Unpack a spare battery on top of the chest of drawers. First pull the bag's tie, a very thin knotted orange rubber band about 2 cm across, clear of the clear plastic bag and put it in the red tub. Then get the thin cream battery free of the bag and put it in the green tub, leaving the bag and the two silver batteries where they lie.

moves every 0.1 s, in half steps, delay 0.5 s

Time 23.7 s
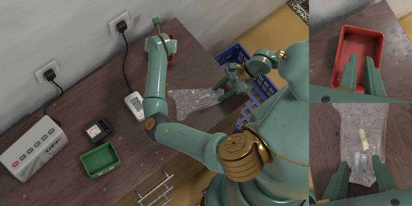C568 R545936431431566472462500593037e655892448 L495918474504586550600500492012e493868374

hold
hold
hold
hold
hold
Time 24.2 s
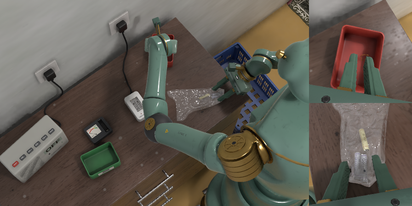C568 R545936431431566472462500593037e655892448 L495918474503586550600500492012e493868374

hold
hold
hold
hold
hold
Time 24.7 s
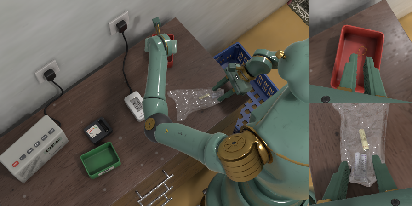C568 R545936431431566472462500593037e655892448 L495918474503586550600500492012e493868374

hold
hold
hold
hold
hold
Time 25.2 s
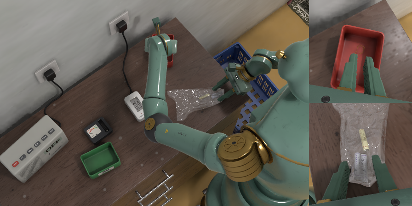C568 R545936431431566472462500593037e655892448 L495918474503586550600500492012e493868374

hold
hold
hold
hold
hold
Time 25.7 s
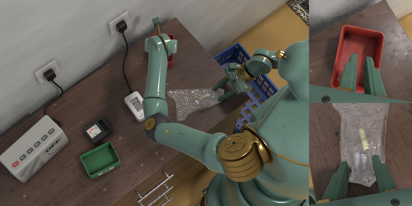C568 R545936431431566472462500593037e655892448 L495918474503586550600500492012e493868374

hold
hold
hold
hold
L504500498500502500500
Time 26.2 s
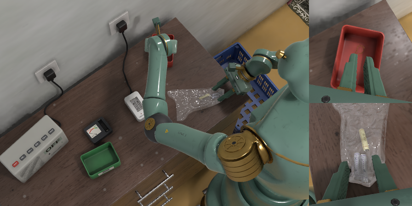C568 R545936431431566472462500593037e655892448 L495918474503586550600500492012e493868374

R501504498501496498500 L515498481501508498500
R502504497501492498500 L529496461501518498500
R502504492501488498500 L543496441504526498500
R503504490500484500500 L553496427504534498500e481516432
R504504489498480499500 L561498417504538498500
